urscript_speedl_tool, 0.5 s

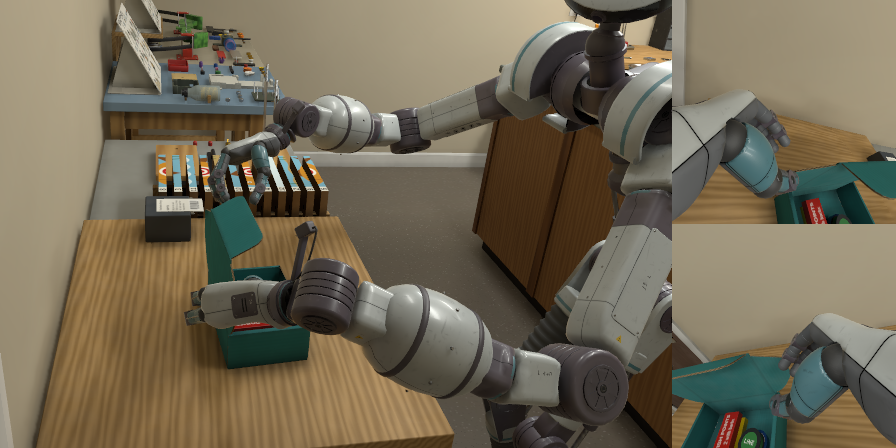R -151 592 1350, 5 65 -76, -100 -1 -8, 40, tips 21 28 153, 29 89 155, 5 88 154. L -121 608 958, -17 54 82, 95 -15 29, 40, tips 21 -28 154, 30 -88 155, 6 -88 154. Base. Camera 1610, 4 43 90, 100 -9 0

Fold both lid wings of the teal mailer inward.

speedl(in_tool([-0.015, 0.082, 0.011, 0.23, 0.22, 0.15]), a=5) # right
rq_move(168) # right
set_thumb([0.000, 0.000, 0.000]) # right
set_index([0.000, 0.000, 0.000]) # right
set_middle([0.000, 0.000, 0.000]) # right
speedl(in_tool([0.000, 0.000, 0.000, 0.00, 0.00, 0.00]), a=5) # left
rq_move(170) # left
set_thumb([0.000, 0.000, 0.000]) # left
set_index([0.000, 0.000, 0.000]) # left
set_middle([0.000, 0.000, 0.000]) # left
set_base([0.000, 0.000, 0.000])
